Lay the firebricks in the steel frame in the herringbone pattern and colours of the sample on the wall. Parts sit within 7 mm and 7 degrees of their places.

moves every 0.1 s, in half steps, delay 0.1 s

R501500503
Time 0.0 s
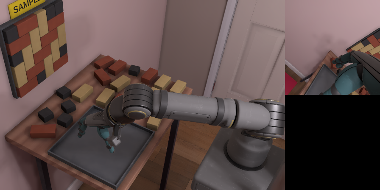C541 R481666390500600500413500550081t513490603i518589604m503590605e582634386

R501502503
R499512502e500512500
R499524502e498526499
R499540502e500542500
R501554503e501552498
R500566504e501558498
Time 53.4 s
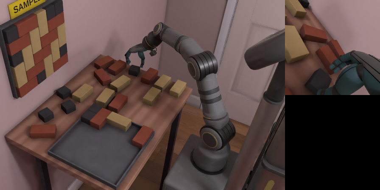C541 R506721556500600500406500533050t513508605i518570605m503571605e563664479

R498524504
R498534504
R499536502
R497526501
R498516499
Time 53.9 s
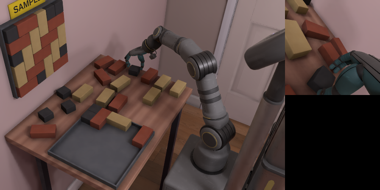C541 R506727556499600500405499533050t513508605i518570605m503571605e563664480

hold
hold
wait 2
R500502500t500504500i500495500m500495500
R500504500
Rt500504500i500495500m500495500
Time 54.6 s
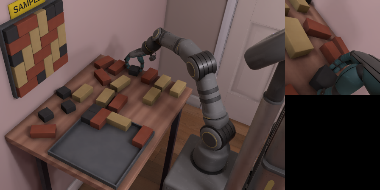C541 R506728556499600501405499532046t513509605i518568605m503568605e563664480

Rt500504500i500495500m500495500
Rt500504500i501500500m501500500
Rt500508499i500495499m500498499
Rt501518497i500490498m500496499
R499496502t502525494i499484497m500492498
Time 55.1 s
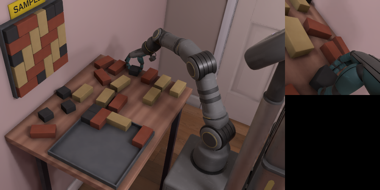C541 R506728556499600501405499532041t513512605i518565605m503566605e563664480

R499476502m500492498
R500450500t502525494i499483497m500490498
R500422489499496502500t502524494i499482496
R500410474499488502500
R502422444500476500500
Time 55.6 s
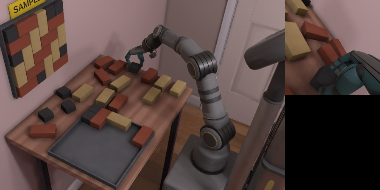C541 R506721555499600500405499532038t513514605i517564605m503565605e564663478

R502446416500462500500
R503472392500454500500
R503488383500448500500
R502496379500448500500
R502498379500446500500
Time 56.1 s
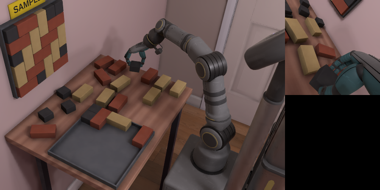C541 R506712538499600501400499506038t513513605i517564605m503565605e571658470

R503500377498446499500
R503500377498446499500
R503500377499446497500
R502498379500446500500
R502498379500446500500
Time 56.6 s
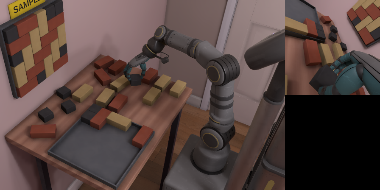C541 R507712514499600500405499470038t513513605i517564605m503565605e578655462

R502498379500446500500
R502500379500446500500
R504500380498448499500
R502500379498448499500t500525494i500483496
R504500380499448497500
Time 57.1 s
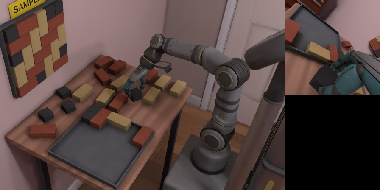C541 R507712492499600500419499441038t513513605i517564605m503565605e583655457

R502502379500446500500
R503508383500448500500
R503520397500454500500
R503528418498464499500
R502526446498476499500
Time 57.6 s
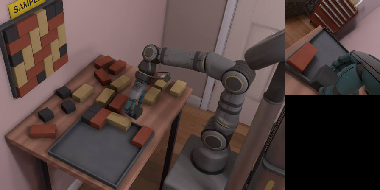C541 R508714467499600500447500415038t512513605i518564605m503565605e587655453

hold
hold
hold
hold
Rt503525494
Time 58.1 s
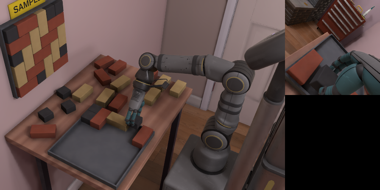C541 R508717462499600500453499412038t512513605i518564605m503565605e587655453

R499500502
R499514502502502496500
R497528501502504494500
R498542499503506493500
R497548501
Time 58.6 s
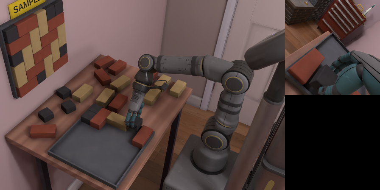C541 R508719462501600500452501412038t513513605i518564605m503565605e586655453

R500544504501502498500
R500534509
R500520509
hold
hold
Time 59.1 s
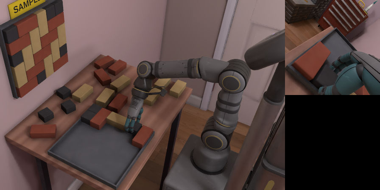C541 R508727463502600501451502413038t513514605i518564605m503565605e584655455

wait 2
Rt501513498i500491499m500495499
Rt501500500i500499500m500499500
R501498503t500499500i500501500m500501500
Rt500498500i500501500m500501500
Rt500498500i500502500m500502500
Rt500498500i500502500m500503500
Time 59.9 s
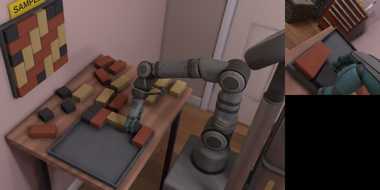C541 R508727463502600501451502413044t513511605i518567606m503568605e584655455

Rt500496500i500505500m500505500
R499496502m500504500
R500474504t500498500i500502500m500501500
R505450509500504500500
R519436528500518500500
R531438548500532500500
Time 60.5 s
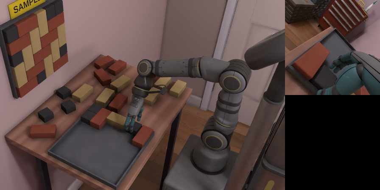C541 R508722464502600501450502413051t513508605i518571606m503571605e586655454

R544456569500544500500t500501500
R551476579500550500500e551506483
R554490582500552500500
R554496582499554502500
R553500584500554500500
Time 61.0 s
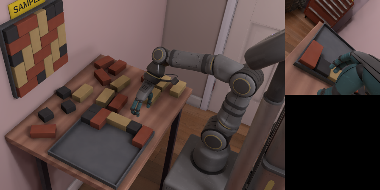C541 R517715477502600500427502432050t513508605i518571606m503571605e595656450

R553500584500554500500
R553500584500554500500
R556500583500554500500
R556500581500554500500
R556500581500554500500
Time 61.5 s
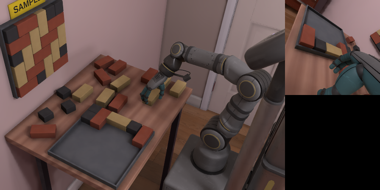C541 R528715493501600499407501463050t513508605i518571606m503571605e600657446

R555500578502554501500
R555500578502554501500
R556500577502554501500
R559500576500554500500
R558500573500554500500
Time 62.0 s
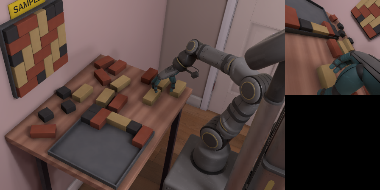C541 R538715507500600499400500495050t513508605i518571606m503571605e600657444

R559502571500554500500
R559506571502554501500
R559514569502554501500
R552528562503548499500
R541538551501540498500
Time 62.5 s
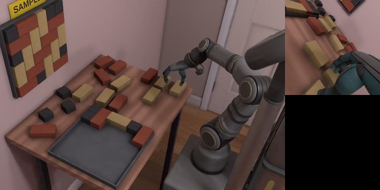C541 R550717522499600499406500534050t513508605i518571606m503571605e599657442

R527532533
hold
hold
R501502503500502500500
R499502502
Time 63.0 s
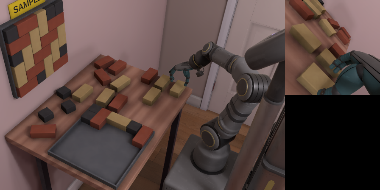C541 R555721527500600500412500547050t513508605i518571606m503571605e597657443

hold
R497502501
R499512502
R499524502502500501500
R499532502
R499534502
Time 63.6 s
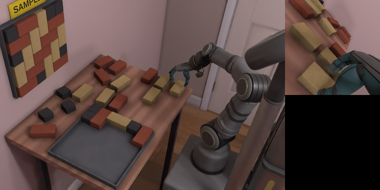C541 R555724527500600500412500548050t513508605i518571606m503571605e597657444

R499526502
hold
hold
hold
hold
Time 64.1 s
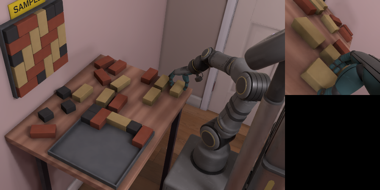C541 R555728527499600501412499548050t513508605i518571606m503571605e597656445

R497502501t500502500i500498500m501497500
R497504501t500504500i500495500m501495500
Rm500495500
Rt500504500i500495500m500495500
Rt500499500i500495500m500495500
Ri500494500m500499500
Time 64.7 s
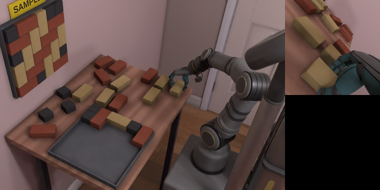C541 R555728527499600501412499548042t513510605i518565606m504565606e597656445

Rt500505499i500497499m500498499
R500498500t501516498i500493499m500496499
R500476500t502525495i499488497m500493498
R498450499t502526494i499486497m500492498
R492422494500496500500t502526494i499483496m500490497
R479406484500490500500m500489497
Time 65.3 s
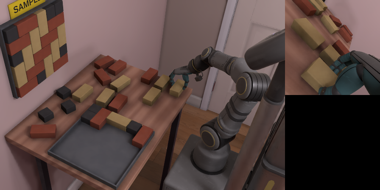C541 R555724527499600500412499548039t513513604i517564605m503564605e598657443

R450422465500476500500
R422446444500462500500
R402472429500452500500
R393486421500448500500
R390494417500446500500
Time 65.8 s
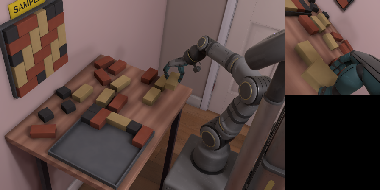C541 R543712518500600501404499529038t513512605i517563605m503563605e600657442

R388498417500446500500
R388500417500446500500
R388500417498446499500
R388498417497446501500
R388498417497446501500
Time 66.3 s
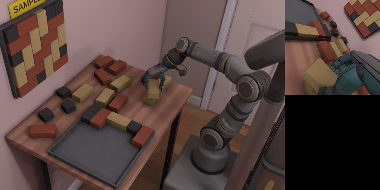C541 R521712502500600501400500493038t513512605i517563605m503563605e596656448

R388498417499446502500
R390500417500446500500
R388498417500446500500
R388498417499446502500
R388498417499446502500
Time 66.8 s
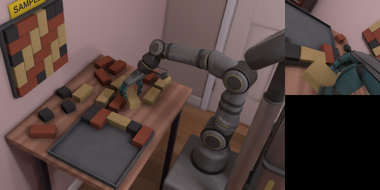C541 R499712486500600500410500457038t513512605i517563605m503563605e583655456

R390500417499448502500t500526494m501491498
R391500415500448500500
R391500415500446500500
R388502417499446502500
R391506420499448502500
